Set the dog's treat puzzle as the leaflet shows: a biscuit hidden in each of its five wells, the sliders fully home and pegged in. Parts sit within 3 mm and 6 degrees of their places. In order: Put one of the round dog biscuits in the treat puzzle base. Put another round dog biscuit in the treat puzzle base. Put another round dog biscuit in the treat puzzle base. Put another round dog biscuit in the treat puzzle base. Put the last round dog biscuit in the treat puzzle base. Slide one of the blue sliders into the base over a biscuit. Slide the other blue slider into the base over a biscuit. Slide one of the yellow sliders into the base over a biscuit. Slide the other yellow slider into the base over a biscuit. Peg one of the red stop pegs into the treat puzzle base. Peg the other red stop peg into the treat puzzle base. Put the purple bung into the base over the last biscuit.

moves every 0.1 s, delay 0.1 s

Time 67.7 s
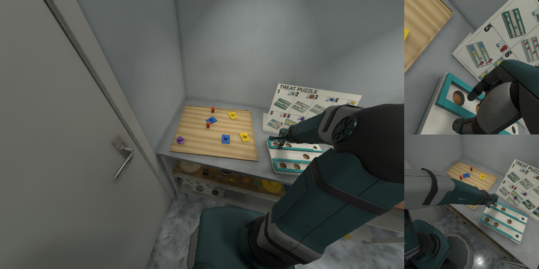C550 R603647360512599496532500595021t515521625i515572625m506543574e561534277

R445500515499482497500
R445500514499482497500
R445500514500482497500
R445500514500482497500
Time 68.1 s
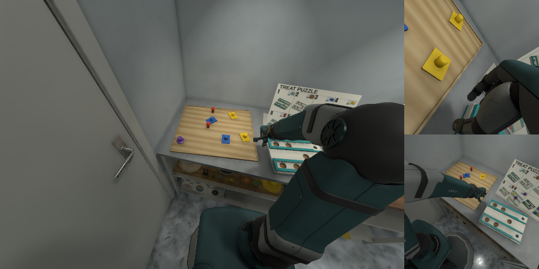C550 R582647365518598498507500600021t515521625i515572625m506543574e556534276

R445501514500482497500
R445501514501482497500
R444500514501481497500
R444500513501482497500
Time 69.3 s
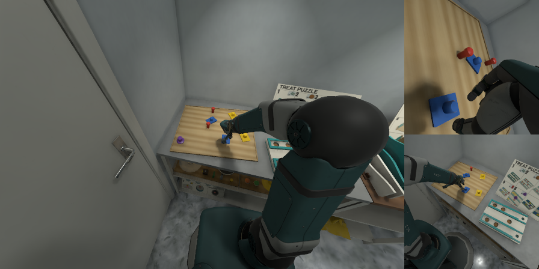C550 R537647376526596513455500589021t515521625i515572625m506543574e546535282

hold
R498508506500500500500t500499500i500501500
R498517512
R499525514
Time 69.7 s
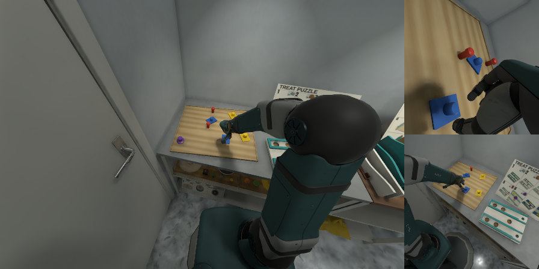C550 R536649378525596513455500589022t515521625i515573625m506543574e546535284

R501528512500501500500
R503525508
R504519505500501500500
R502510502
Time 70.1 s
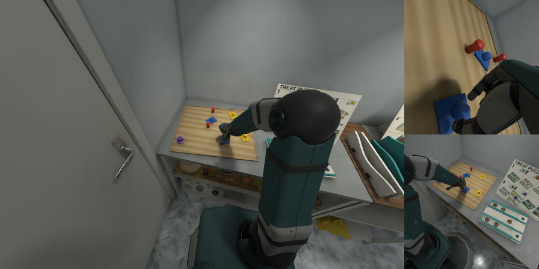C550 R537660382526596512456500590023t515521625i515573625m506543574e545540294

hold
R500500500
hold
Rt500506500i500495500
hold
Ri500495500
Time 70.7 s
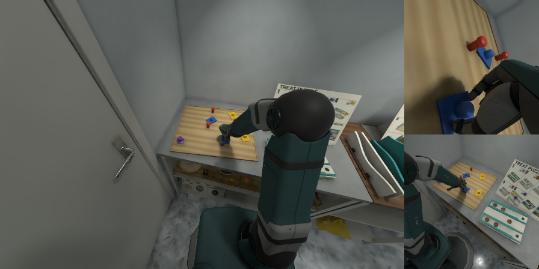C550 R538661383526596512456500590022t515521625i515572625m506543574e545541297

Rt500505500i500494500
Rt500504500i500494500
Rt500504500i500494500
Rt500505500i501494500
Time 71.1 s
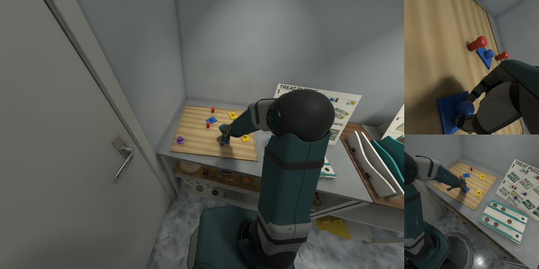C550 R538661383526596512456500590011t515528625i515566626m506543574e545541297

Rt500503499i501496499
R500500500500501501500m500500498
R501500500499505504500m500500497
R501500501497509506500i500497499
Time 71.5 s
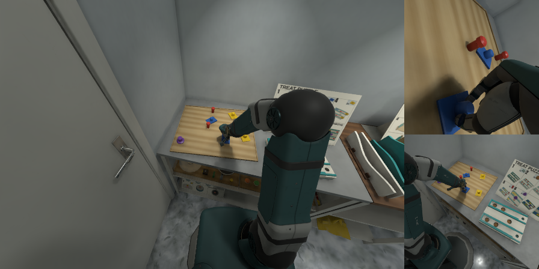C550 R537661383525596512457500590010t515528625i516564626m506544573e545541296

R502500501497512508500m500500497
R502500501497514510500
R502499501497515510500
R502500501497515510500
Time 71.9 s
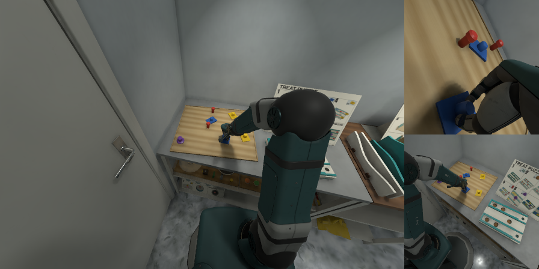C550 R538661383514599504474500597010t515528624i515564626m507544570e546542297

R502500501498515510500
R503500500499515511500
R503500500500515511500
R502500500501515511500
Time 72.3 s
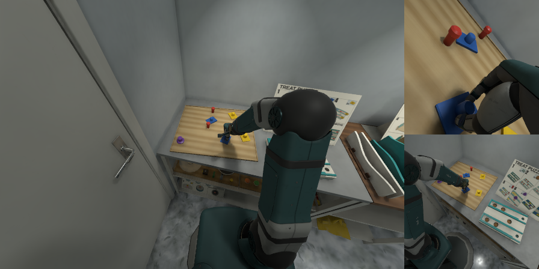C550 R538661383499600500495500600010t515528624i515564625m507544569e547542297

R502500500501515511500
R503500499501515510500
R503500499501513509500
R502500499502511508500
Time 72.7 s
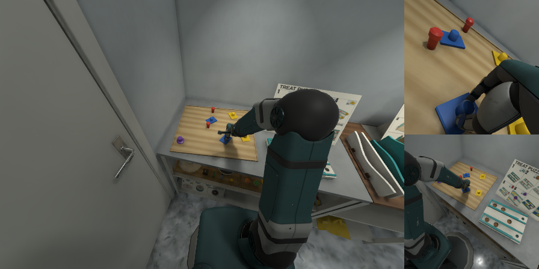C550 R538661383483598503519500598010t515528624i515564625m507544569e547541297

hold
R501500500500502502500
hold
R500500500500500500500
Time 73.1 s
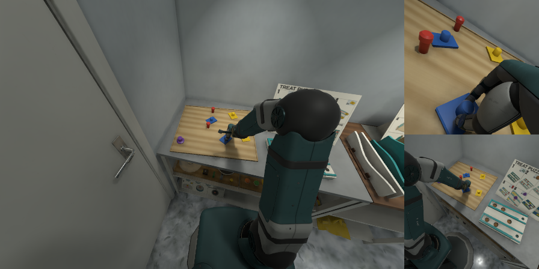C550 R538661383479598505525500597010t515528624i515564625m507544569e548541297

hold
R500500500500501501500t502504499
R500498500
R500486500500500500500
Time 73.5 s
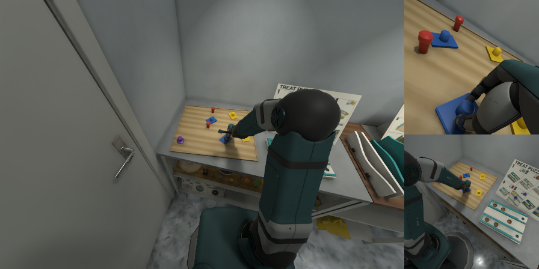C550 R538661383478597505525500597010t516528624i515564626m507544569e548541297

R502472500500498498500
R512462498500499497500
R525461496499501497500
R539473494499506498500
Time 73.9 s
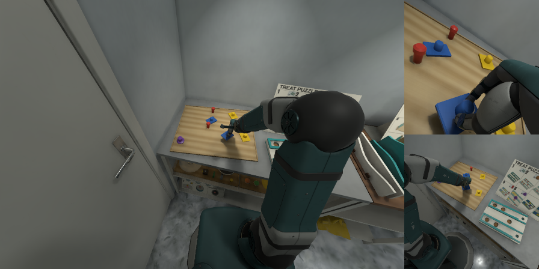C550 R542650382481598505524499597010t517529624i515564626m507544569e549538290

R549487492499509499500t499503499
R555497492499512499500
R557499491500513500500
R558500491500513500500
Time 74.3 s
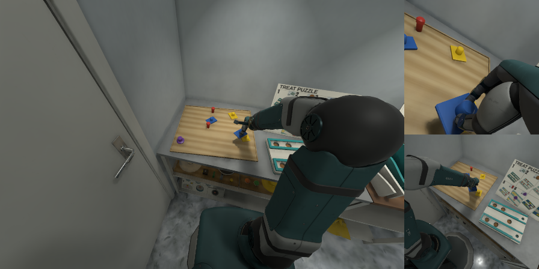C550 R561644380483598507537500593010t516529624i515564626m507544569e552535283

R559500491500513499500
R559501491500513499500
R559501491500513499500
R559500490500512499500
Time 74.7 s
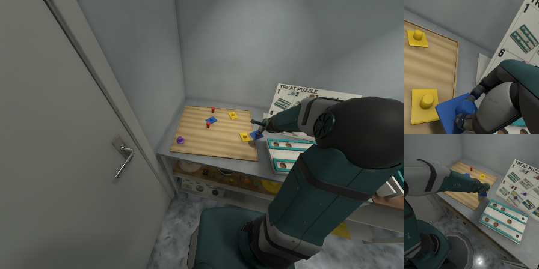C550 R583644377484598510554500584010t516528624i515564626m507544569e557535282

R559500490500512499500
R559501490500512500500
R559501490500512500500
R559501490500511500500
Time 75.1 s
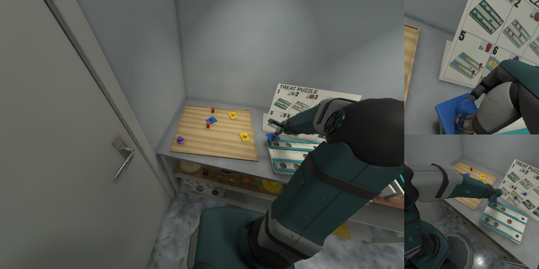C550 R606644374486598512567500574010t516528624i515564626m507544569e564537283

R559500490500511499500
R559501490500511499500
R559501490500510499500
R558500490500510499500
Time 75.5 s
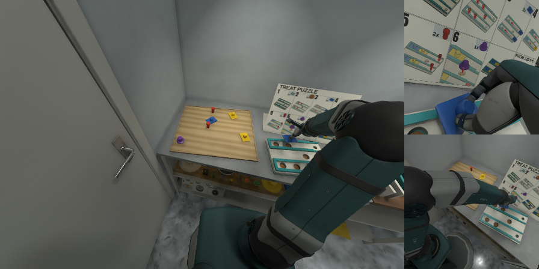C550 R629644371488598514578500563010t516528624i515564626m507544569e572540286

R558500489500509500500
R558500490500509500500
R557502490500508499500
R554505490500508499500
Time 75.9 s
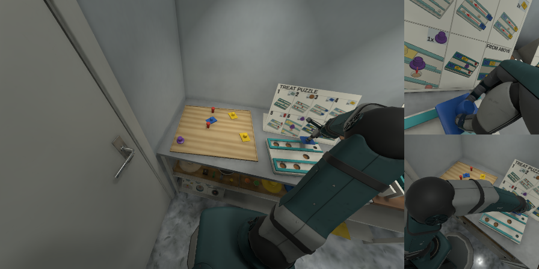C550 R653644368490598515585501552010t516528624i515564626m507544569e581544289

R548510491500507499500
R534516493500505500500
R520519496
R509513498501501499500
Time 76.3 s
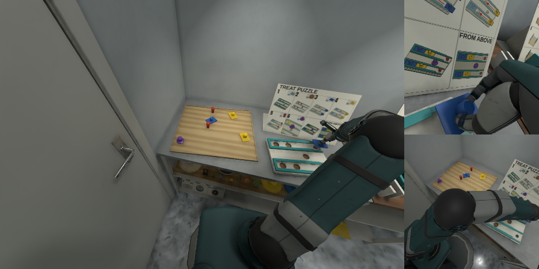C550 R669649365491598515589501545010t516529624i515564626m507544569e591551292

hold
hold
R500500499
R500501499500500499500
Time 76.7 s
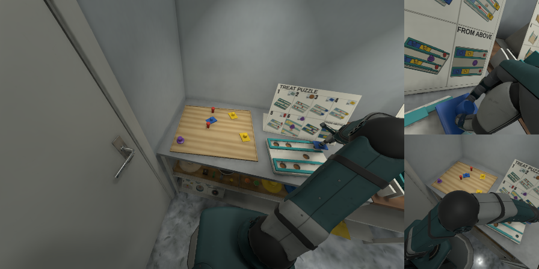C550 R671652365492598516590500544010t516529624i515564626m507544569e594553292

R500501499502499497500
R499502499504499494500
R499503500505499492500
R499503499505499492500
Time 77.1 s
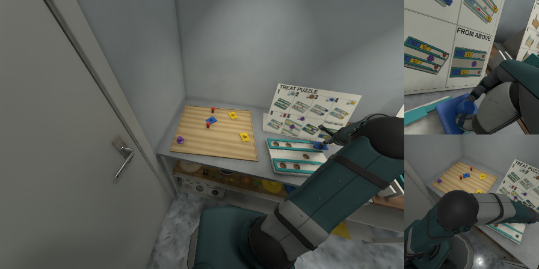C550 R671652365497598520589493545010t516528624i515564626m507544569e593553292

R499504499
R500504499
R500504499
R500502498500500499500
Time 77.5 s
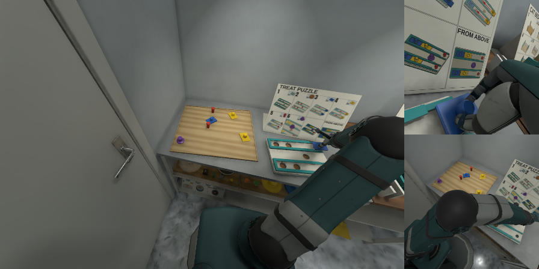C550 R671654364503597523588487545010t516528624i515564626m507544569e593552292

R499500498
R499499499500500500500
R500501500498500502500
R501502501497500503500
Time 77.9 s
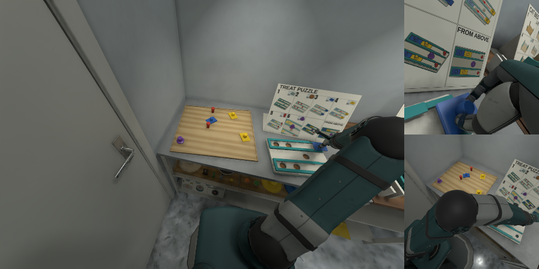C550 R671654364503597523588487546010t516529624i515564626m507544569e593552291

R502503501497500504500
R502502501497500504500
R501502501497500504500
R501502501497500504500
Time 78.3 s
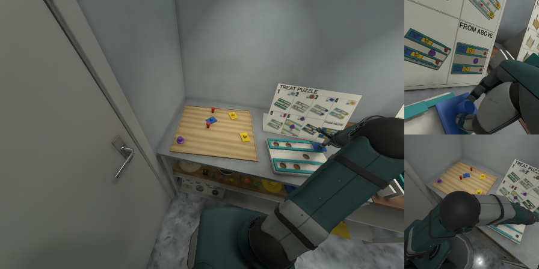C550 R671655364498598519589493546010t516529624i515564626m507544569e594554292

R501503501
R501502501
R500502501
hold
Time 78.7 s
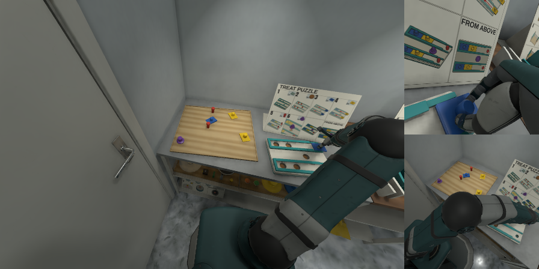C550 R671656365495598516589497546010t516529624i515564626m507544569e595555293

hold
hold
R493500501
R486500501501500501500
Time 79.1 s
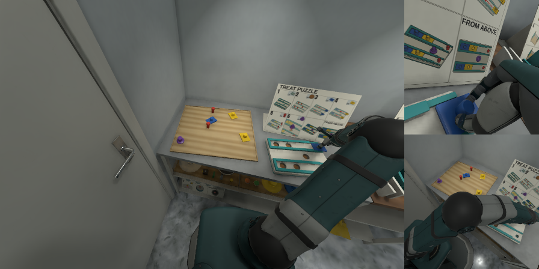C550 R671657365495598517589497546010t516529624i515564626m507544569e595555294

R479500502502500501500
R474500502503500501500
R467500503503500502500
R461500503503500502500
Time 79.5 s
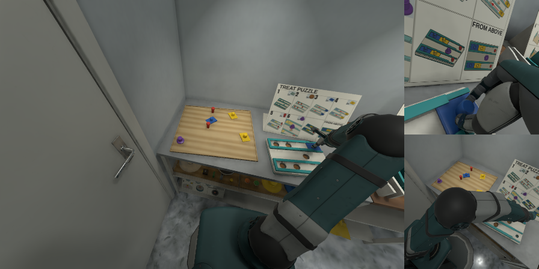C550 R662657365493598520589497546010t516529624i515564626m507544569e591552293

R458500504504500502500
R457500504505500503500
R457500504505500503500
R457500504505499503500
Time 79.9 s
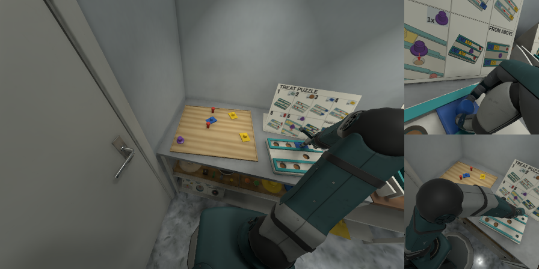C550 R645656367490596526589497546010t516529624i515564626m507544569e584547291

R456500504505499503500
R456500504506500504500
R457501504506500504500
R460500504506500504500
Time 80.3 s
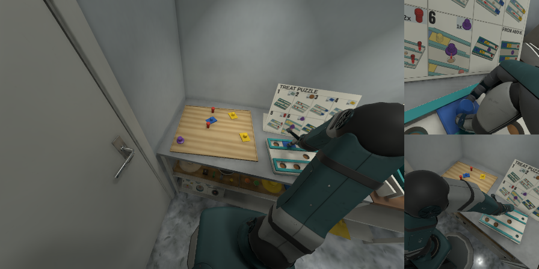C550 R628656368486593533589497546010t516529624i515564626m507544569e577543289

R465500504505499503500
R471500503505499503500
R478501502504500503500
R483500502
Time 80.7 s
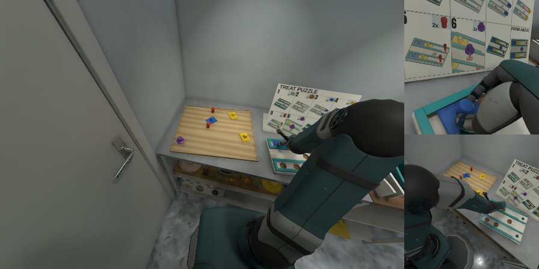C550 R614656369482590540589497546010t516529624i515564626m507544569e571541288

R490500501501500501500
R496500501
Rt500501500
R499500501500500500500
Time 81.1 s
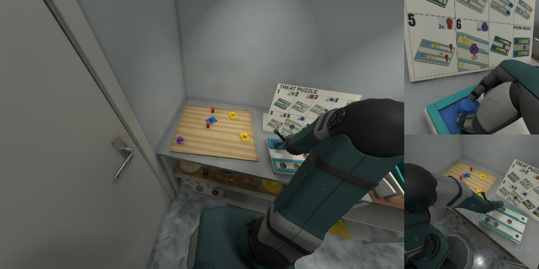C550 R611656369481589542589497546010t515530624i515565626m507544569e570540288

Ri500496499
Ri500499500
Rt500499500i500501500
Rt500497500i500503500
Rt500495500i500504500
Rt500497500
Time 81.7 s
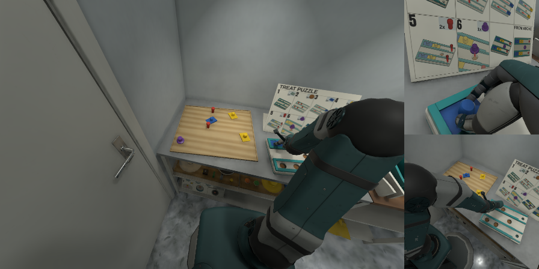C550 R611656370481589542589497546013t515528624i515567626m507544569e570540288

Ri500503500m500500501
Rt500499500m500500502
Ri500500499
Rm500500502
R500498500t500499501m500500502
R499487500m500500502
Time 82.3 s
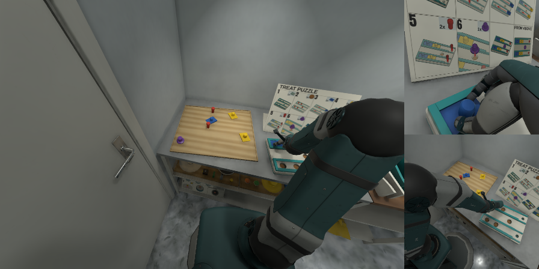C550 R611656370481589542589497546017t515525624i515570625m507544572e570540288

R495476502500498500500m500500502
R480476511499494499500
R464485521498489499500
R453493529497485499500
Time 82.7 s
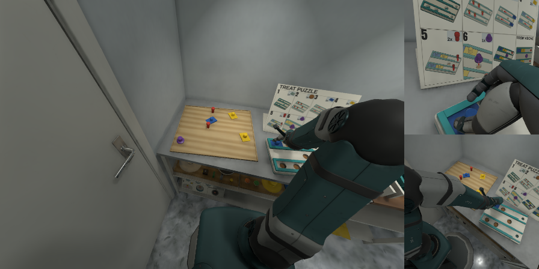C550 R606649372479589540586497551018t515524625i515570625m507543574e566537284

R449497531497484498500
R447499531497484498500
R446500531497484498500
R445500531497484498500
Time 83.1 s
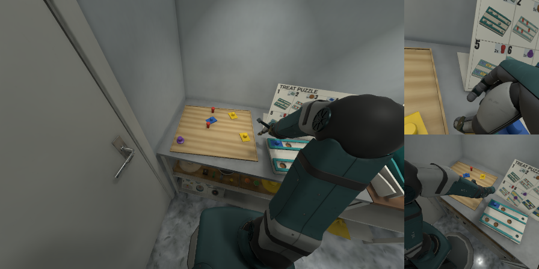C550 R586647384474592530572498569018t515524625i515570625m507543574e561538287

R445500531497484498500
R445499531498485498500
R445500531498485498500
R445500530498485498500
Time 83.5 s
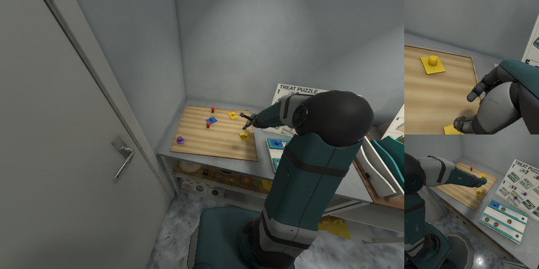C550 R564647395472594520556499583018t515524625i515570625m507543574e556540293

R445500530498486498500
R445500530498486498500
R445500530498486497500
R446500529499487497500
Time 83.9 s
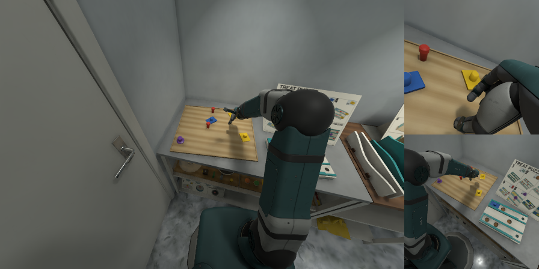C550 R543647407472595511537500593018t515524625i515570625m507543574e550544301

R449500527499488498500
R458500522500490498500
R469500517500493499500
R482500509
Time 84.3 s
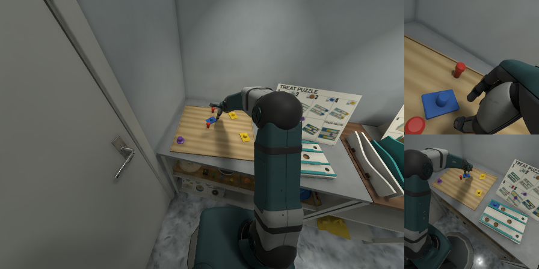C550 R524647417475597506522500598018t515524625i515570625m507543574e544550309

R493499503501499500500
R498500500
hold
hold
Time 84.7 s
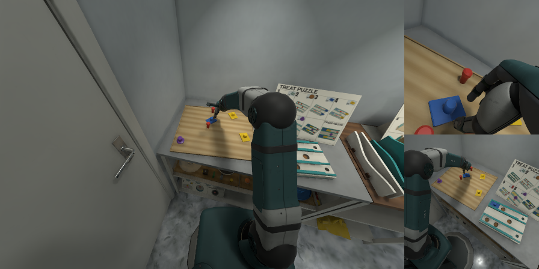C550 R521647418474597506520500598018t515524625i515570625m507543574e542552311

hold
R498507507t500496499i500503500
R495515514
R493524516500499500500t500497500
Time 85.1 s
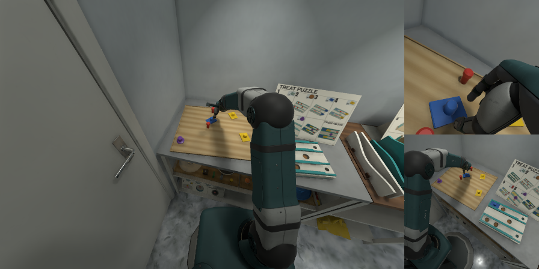C550 R521649420474596506520500598020t515523624i515571625m507543574e542553313

R492528514500499500500
R493526509
R495520505
R497510501
